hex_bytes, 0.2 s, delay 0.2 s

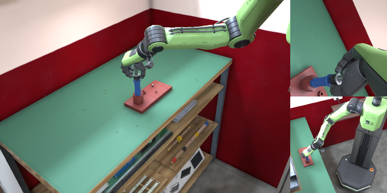R -63 529 888, 12 93 35, -94 0 34, 31, tips 15 24 124, 21 68 125, 4 72 125, -12 70 122. Base. Camera 680, -3 58 81, 100 5 0

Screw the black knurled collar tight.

80A7FA7FF6756BF575AAC8008008008008008008007E37F8800800800800800800
